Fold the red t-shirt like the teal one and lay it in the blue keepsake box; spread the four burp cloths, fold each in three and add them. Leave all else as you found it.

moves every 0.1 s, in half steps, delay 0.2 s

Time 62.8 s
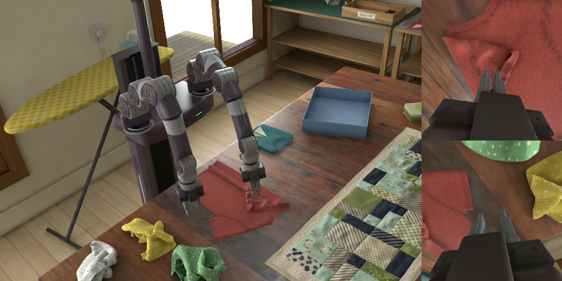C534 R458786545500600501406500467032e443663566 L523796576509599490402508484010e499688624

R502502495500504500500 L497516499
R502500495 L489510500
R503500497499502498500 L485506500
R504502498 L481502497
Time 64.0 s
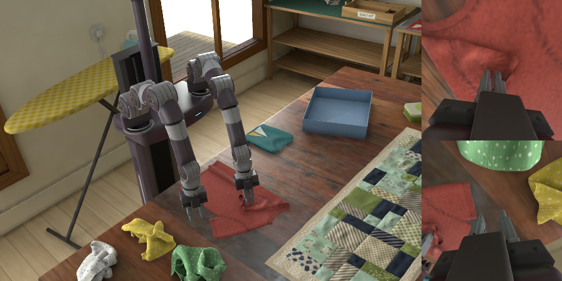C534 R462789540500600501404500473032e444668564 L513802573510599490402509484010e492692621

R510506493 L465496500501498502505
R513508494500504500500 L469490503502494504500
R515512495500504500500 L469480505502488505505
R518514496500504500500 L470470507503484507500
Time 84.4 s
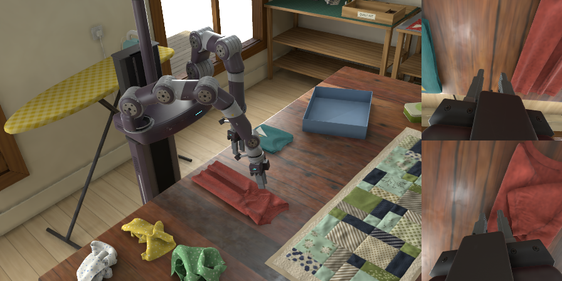C534 R529799594515598490467495406026e479685608 L509790645497600497427496432034e504663653

R479458503
R491484500 L501498502
R497496499501500502500
hold
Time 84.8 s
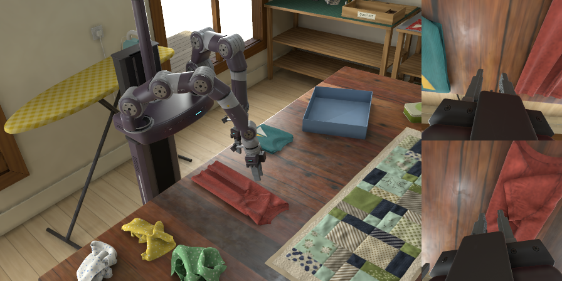C534 R525790596513599492467497405026e476677608 L511789647499600499427499432036e505663653

hold
hold
hold
hold
L497498499
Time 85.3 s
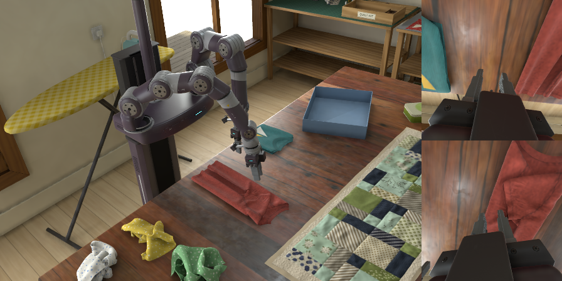C534 R525790596513599492467497405026e476677608 L511789647499600499427499432036e505663653

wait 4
L494498501500506500500
L489500500502516499500
L486500502504528498500
L483500501504538498500
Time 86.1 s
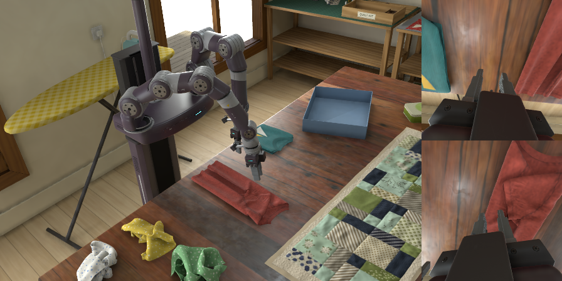C534 R525790596513599492468497405026e476677608 L511789647499600500425499434036e505663653

L478502501504548500500
L476502500504556500500
L474502496504564500500e482504484
L472502495502570499500e479504483
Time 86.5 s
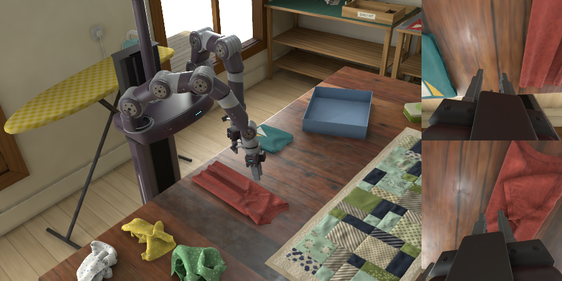C534 R525790596513599492468497405026e476677608 L507790647500600503409501459036e501664651

L469504494502572499500e479504483
L467504491500576500500e477504484
L466504489499576503500e478504486
L466502489497570503500e480502489
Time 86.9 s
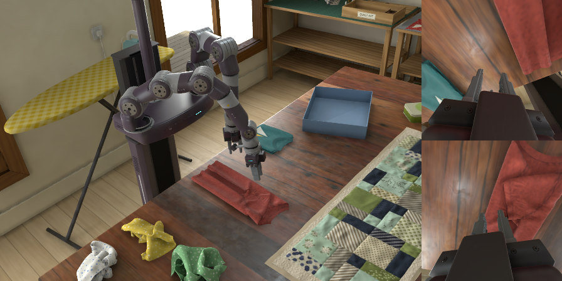C534 R525790596513599492468497405026e477677608 L502791646503600504400502508036e496664647

L466502489497564503500e477502488
L466502489497556503500e483502490
L470500492497548503500e482502495
L475500494497538503500e488500499
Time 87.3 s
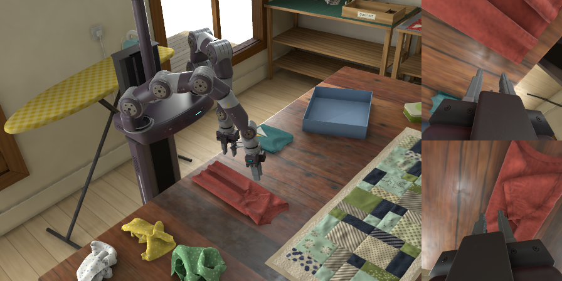C534 R525790596513599492468497405026e477677608 L496792644502600502413501550036e493665645

L483500497497526503500e493500499
L488498499499514503500
hold
hold
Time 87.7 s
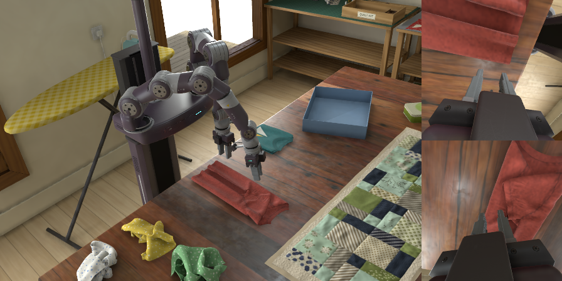C534 R525790596513599492468497405026e477676608 L491792643500600500432500573036e490665644

hold
hold
R458500499501488502500 L496500502
R419500499500476504503 L494502501
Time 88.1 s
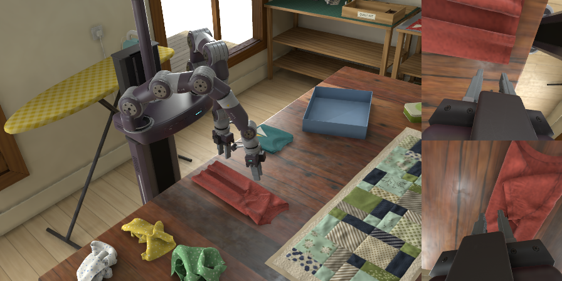C534 R525790596513599492468497405026e477677608 L491792643500600500432500574036e490665644

R402500500501470506500 L491502500
R402500502501468506503 L491502500
R407502502501468506500 L493502499
R412502504501470506500 L493502499
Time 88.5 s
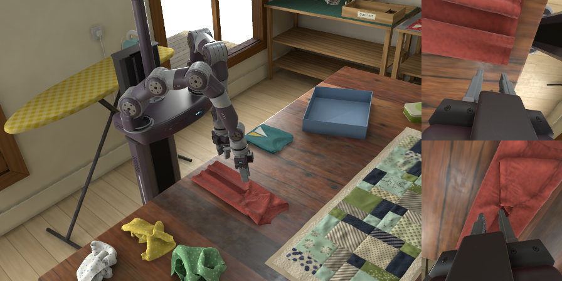C534 R507790595511599495487497401030e472669605 L489793643500600500432500573036e489666643

R417504506501470508500 L492502497
R421504509501470508503 L490502498
R424504512501470506500 L490502498
R428504515501470506500 L490504498
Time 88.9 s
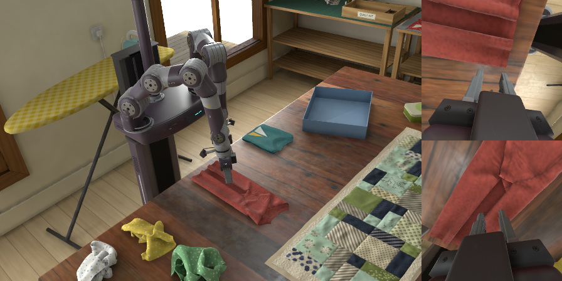C534 R490791596507600498509497400033e468666603 L488793642500600500432500573036e488667642

R434504519501468506500 L490504498
R442504522501470508503 L490504498
R449504527501470508500 L490504498
R452506530501470506500 L490504498
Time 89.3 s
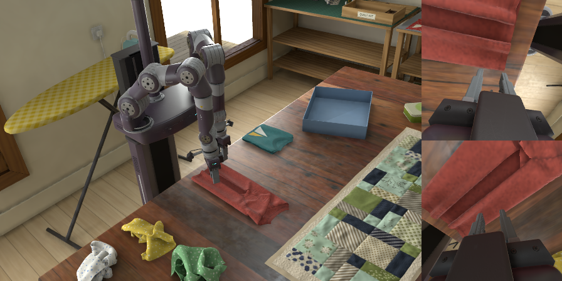C534 R477792599504600499529498404036e467665602 L486794642500600500432500573036e486667641

R458506534499474503500 L490502498
R459508536501478502500 L488504499
R464510536500480500500 L488504499
R465512535500482500500 L488504497
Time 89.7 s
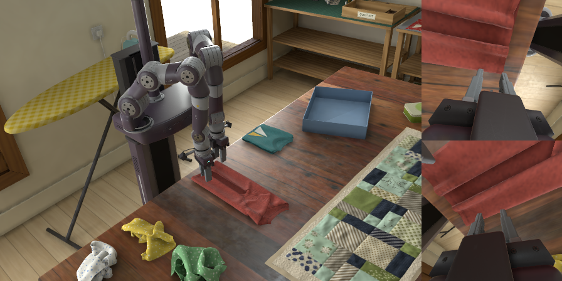C534 R467793607500600500549500413036e467666606 L484796641500600500432500573036e484669640

R466514533500482500500 L487504495
R468516532500480500500 L487506495
R469518534500480500500 L486506498
R498498501500500500500 L498498501
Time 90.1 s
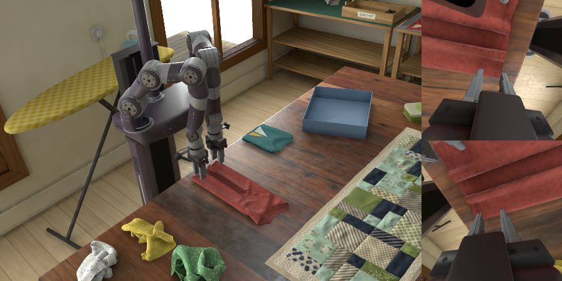C534 R461796612500600500559500420036e468668611 L482797640500600500432500573036e482670639

hold
hold
R511490486500508500500 L505496502
hold
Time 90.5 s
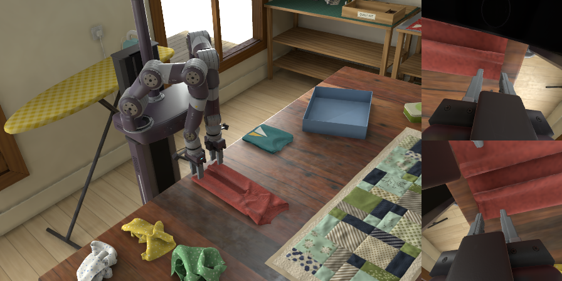C534 R459798615500600500564500423036e469671614 L481797640500600500432500574036e481671638

hold
hold
L498498501
hold
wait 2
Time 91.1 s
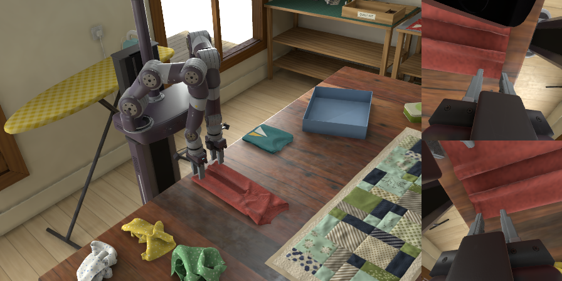C534 R460797613500600500561500421036e469670612 L482797640500600500432500573036e482670638

R503502501
R508506499499500498500
R516510497498500495500
R521514497498500495500
R523516498497500493500
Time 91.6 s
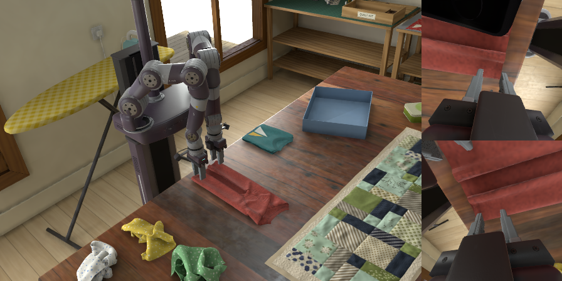C534 R462798613502600499561498421036e469671612 L482797640500600500432500573036e482670638

R507510506498498496500
R472498517502490504500
R453490521503486507500
R458490514502488505500
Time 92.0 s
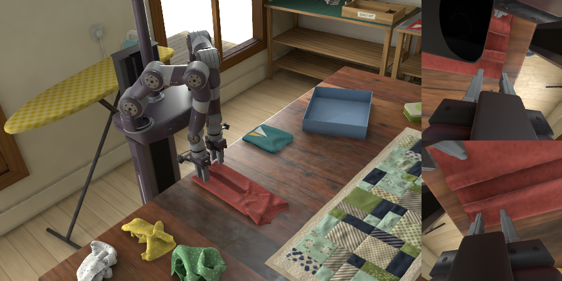C534 R463800614503600499563497423036e470673614 L482797640500600500432500573036e482670638

R477496508502494504500
hold
hold
L498500501
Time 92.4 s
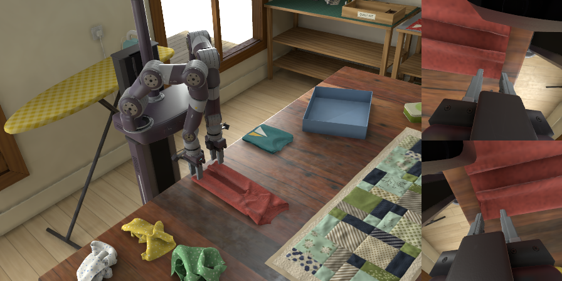C534 R457799616500600500567500426036e470673614 L482797640500600500432500573036e482670638

R498498501 L498498501
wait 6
Re496498502 Le500500504
Re492498501 Le497498508
R498498501e487496501 L498496501e498500514
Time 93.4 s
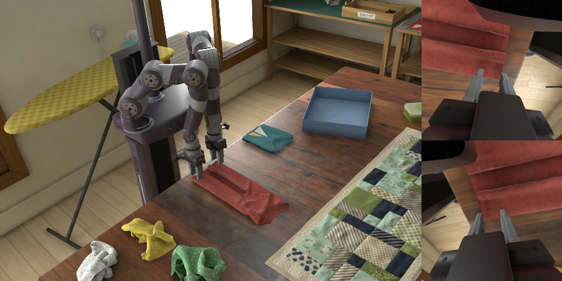C534 R457799616500600500567500426036e470673614 L482797640500600500432500573036e482670639

R498496501e487494501 Le496498515
Re489496500 Le498500510
Re494498501 Le498502505
Re496500502 Le500502504
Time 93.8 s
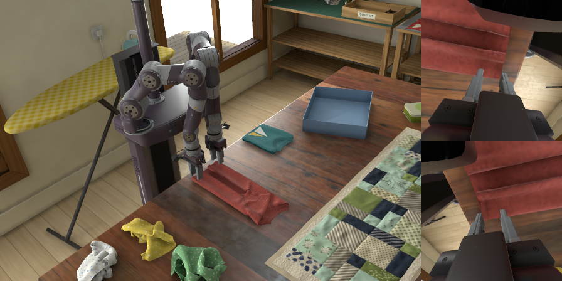C534 R457799616500600500567500426036e467672614 L482796640500600500432500573036e481670641

hold
Re498500501 Le501502502
Re498500501 Le501502502
hold
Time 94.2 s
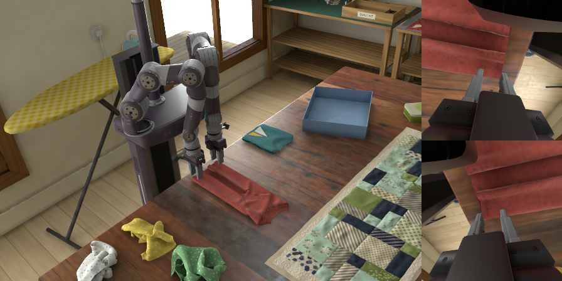C534 R457799616500600500567500426036e466672614 L482796640500600500432500573036e481670642

hold
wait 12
R498502501 L498502501
R498512501e500514500 L498512501e500514500
R498524501e500526500 L498524501e500526500
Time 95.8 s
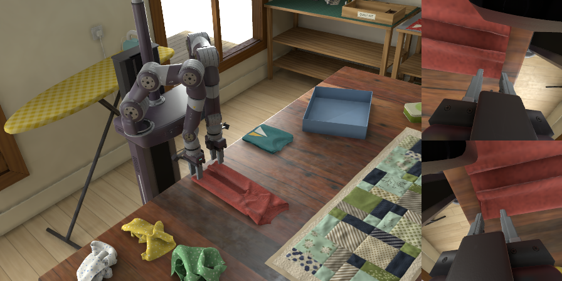C534 R457799616500600500567500426036e466672614 L482797640500600500432500573036e481670642

R500528500e498530501 L499528503e501530502
R500520500e498520501 L500520500e501520502
L500506500500500500497
L498500501500500500496
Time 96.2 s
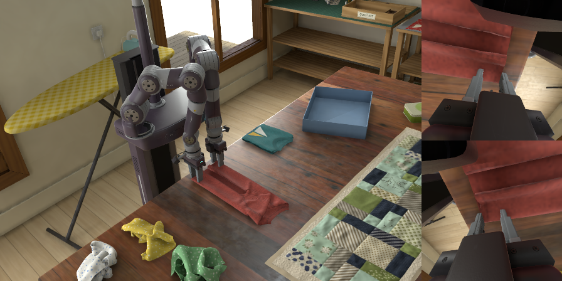C534 R457804616500600500567500426036e466677614 L482802640500600500432500573036e481675642

hold
L498500501500500500503
hold
hold
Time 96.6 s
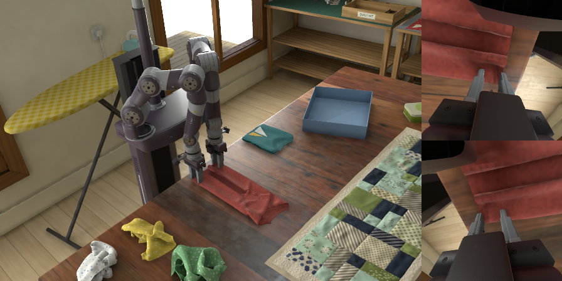C534 R457804616500600500567500426036e466677614 L482802640500600500432500574032e481675642

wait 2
R498502501 L498502501
R498504501 L496506502
R498506501 L497508503
R498508501 L497508503
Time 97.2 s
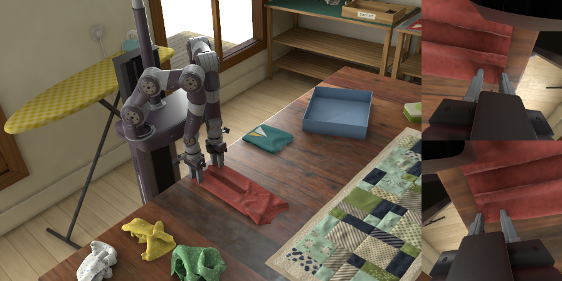C534 R457804616500600500567500426036e466677614 L482802640500600500432500573035e481676642

hold
hold
hold
R501506497500500500494 L503502497499500498495
